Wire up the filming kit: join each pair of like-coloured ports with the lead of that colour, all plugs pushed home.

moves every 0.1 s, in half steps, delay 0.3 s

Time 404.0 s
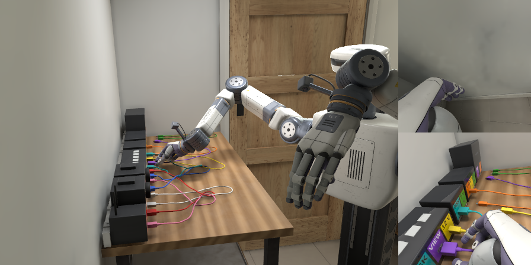C517 R453630576426566488485500599015t515526624i515568625m507544574r490541566l479539559e539563612 L547570388500600500577500563096t515512623i521394624m504394625r487393622l472396602e636564384

Rt500505500
R499500502t500505500i500496500
Rt500504500i500496500
R497500501t500505500i500496500
Rt500505500i500496500
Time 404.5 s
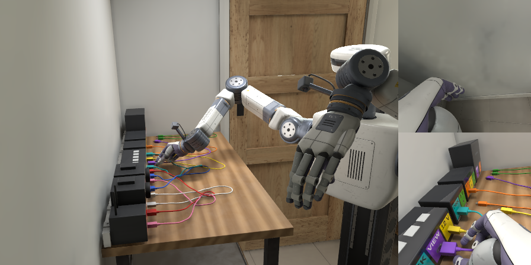C517 R453631577426566489485500599008t515531624i515564625m507544574r490541566l479539559e539563612 L547570388500600500577500563096t515512623i521394624m504394625r487393622l472396602e636564384

Rt500505500i501496500
R498500499t500505500i501496500
Rt500505500i500496500
R497498493t500505500i500496500
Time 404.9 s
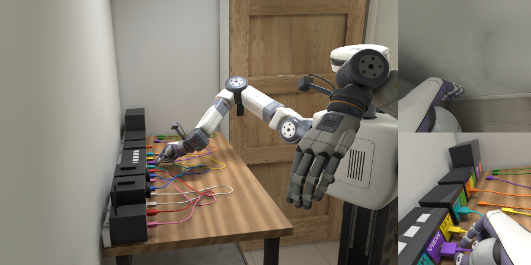C517 R452631577426566489485500599000t515536625i516559625m507544574r490541566l479539559e539563612 L548570388500600500577500563096t515512623i521394624m504394625r487393622l472396602e636564384

R496494488t501506498i501494498
R490494489t502515495i502485495m500500497r500500497l500500498
R487496494t504522491i504478491l501500497
R488498497t504522491i504476490m500500497r500500497
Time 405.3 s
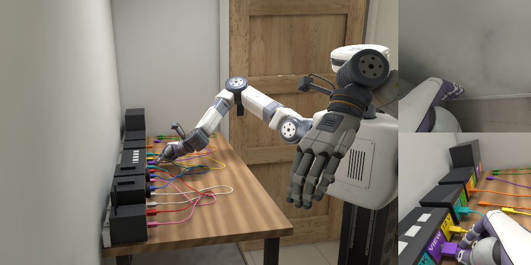C517 R452630576426566489485500599000t514540625i516557626m507544574r490541566l479539559e539564612 L548570388500600500577500563096t515512623i521394624m504394625r487393622l472396602e636564384

R489500496t505521491m500500497r500500497l501501498
Ri504475489m500500497r500500497l501500498
Rm500500497r500500497l500500498
Rm500500497r500500497l500500498
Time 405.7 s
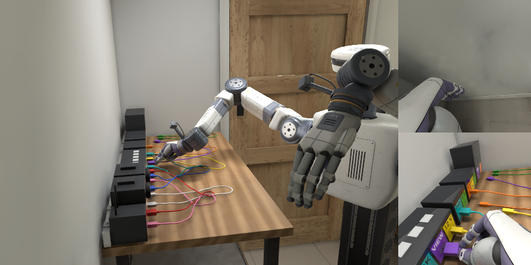C517 R452630576426566489486500599000t512543624i517559627m507544571r490541563l479539557e538565612 L548570388500600500577500563096t515512623i521394624m504394625r487393622l472396602e636564384

R489502491
R487504487m500500497r500501497l500501498
R485504486
R482504487m500500497l500501498
